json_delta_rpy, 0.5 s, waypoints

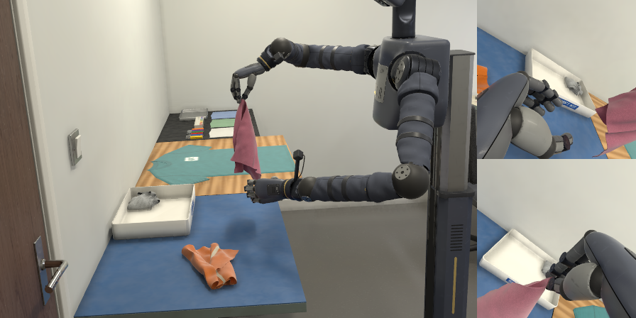R 572 -114 428, 25 3 -97, 96 10 25, 0, tips 14 39 126, 20 50 126, 4 48 125, -13 47 122, -28 48 109. L 521 86 191, 20 -96 -20, -98 -20 0, 40, tips 15 -19 124, 21 -74 126, 4 -74 126, -13 -75 121, -28 -77 109. Base. Camera 556 1844 748, 2 -97 -26, -100 0 -6

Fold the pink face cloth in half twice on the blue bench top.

{"right": {"position": {"x": 0.4, "y": 0.0, "z": -0.2}, "thumb": {"thumb_x": 3.0, "thumb_y": 22.5, "thumb_z": -8.5}, "index": {"index_x": -0.8, "index_y": -12.2, "index_z": -4.7}, "middle": {"middle_x": 0.5, "middle_y": -4.7, "middle_z": -2.5}, "ring": {"ring_x": 0.0, "ring_y": -0.1, "ring_z": 0.0}, "little": {"little_x": 0.1, "little_y": 0.7, "little_z": 0.0}}, "left": {"position": {"x": 49.0, "y": -14.3, "z": 29.4}, "rotation": {"roll": 0.1, "pitch": -0.3, "yaw": -11.5}, "thumb": {"thumb_x": -0.1, "thumb_y": 0.1, "thumb_z": -0.4}, "index": {"index_x": -0.1, "index_y": -0.1, "index_z": -0.4}, "middle": {"middle_x": -0.3, "middle_y": 0.4, "middle_z": -0.4}, "ring": {"ring_x": -0.6, "ring_y": -0.1, "ring_z": 0.8}, "little": {"little_x": 0.1, "little_y": 0.0, "little_z": 0.0}}}
